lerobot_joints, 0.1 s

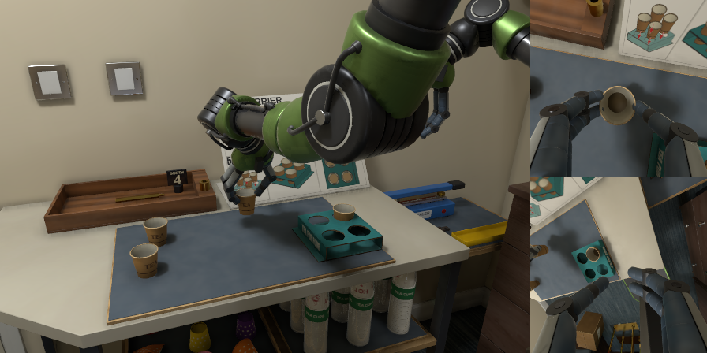R joints -4 2 116 44 -88 128, 498 -93 1065, 9 18 -98, -39 -90 -20, 26, tips 0 -22 146, 12 21 146, -12 21 146. L joints 8 19 67 45 -76 65, 665 217 911, 40 -1 -92, -3 -100 0, 39, tips 0 28 145, 12 -29 147, -12 -28 146. Torso joints 776. Base. Camera -83 502 1257, 85 -38 -36, -41 -91 -2
{"right_j1.pos": -3.7, "right_j2.pos": 1.6, "right_j3.pos": 116.3, "right_j4.pos": 43.8, "right_j5.pos": -88.1, "right_j6.pos": 127.9, "right_grip.pos": 21, "right_thumb_x.pos": 0.0, "right_thumb_y.pos": -22.0, "right_thumb_z.pos": 145.8, "right_index_x.pos": 11.5, "right_index_y.pos": 21.1, "right_index_z.pos": 146.5, "right_middle_x.pos": -11.5, "right_middle_y.pos": 21.5, "right_middle_z.pos": 146.4, "left_j1.pos": 7.9, "left_j2.pos": 19.4, "left_j3.pos": 67.0, "left_j4.pos": 44.7, "left_j5.pos": -76.0, "left_j6.pos": 64.8, "left_grip.pos": 31, "left_thumb_x.pos": 0.0, "left_thumb_y.pos": 27.8, "left_thumb_z.pos": 144.8, "left_index_x.pos": 11.5, "left_index_y.pos": -28.7, "left_index_z.pos": 146.5, "left_middle_x.pos": -11.5, "left_middle_y.pos": -27.8, "left_middle_z.pos": 146.3, "t1.pos": 775.7, "forward.pos": 0.0, "left.pos": 0.0, "turn_left.pos": 0.0}

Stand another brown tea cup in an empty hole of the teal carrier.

{"right_j1.pos": -3.7, "right_j2.pos": 1.6, "right_j3.pos": 116.2, "right_j4.pos": 43.8, "right_j5.pos": -88.1, "right_j6.pos": 127.9, "right_grip.pos": 21, "right_thumb_x.pos": 0.0, "right_thumb_y.pos": -22.1, "right_thumb_z.pos": 145.8, "right_index_x.pos": 11.5, "right_index_y.pos": 21.3, "right_index_z.pos": 146.7, "right_middle_x.pos": -11.5, "right_middle_y.pos": 21.8, "right_middle_z.pos": 146.8, "left_j1.pos": 6.2, "left_j2.pos": 16.8, "left_j3.pos": 74.0, "left_j4.pos": 45.0, "left_j5.pos": -85.6, "left_j6.pos": 61.6, "left_grip.pos": 29, "left_thumb_x.pos": 0.0, "left_thumb_y.pos": 26.4, "left_thumb_z.pos": 144.9, "left_index_x.pos": 11.5, "left_index_y.pos": -26.2, "left_index_z.pos": 146.5, "left_middle_x.pos": -11.5, "left_middle_y.pos": -26.9, "left_middle_z.pos": 146.4, "t1.pos": 775.7, "forward.pos": 0.0, "left.pos": 0.0, "turn_left.pos": 0.0}
